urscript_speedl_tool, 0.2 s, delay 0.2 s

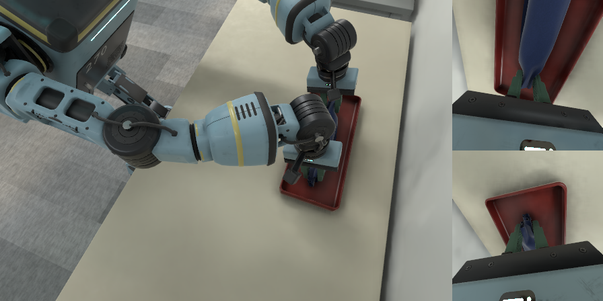R 188 611 269, 25 96 -9, -90 26 35, 22. L 266 611 468, 24 96 -10, -90 26 36, 22. Base. Camera 1440, -3 87 48, 100 4 0

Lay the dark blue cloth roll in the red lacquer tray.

speedl(in_tool([0.036, 0.075, -0.167, -0.16, 0.01, 0.00]), a=5) # right
rq_move(138) # right
speedl(in_tool([-0.037, 0.080, -0.163, -0.14, 0.01, 0.00]), a=5) # left
rq_move(138) # left
set_base([0.000, 0.000, 0.00])
